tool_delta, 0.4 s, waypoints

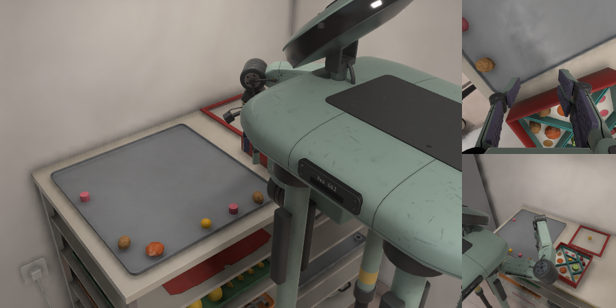R 58 773 1169, 1 100 1, -18 -1 98, 57. Base. Camera 868, 0 55 83, 100 1 0

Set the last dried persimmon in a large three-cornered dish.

R615405500501501552500 B500500500
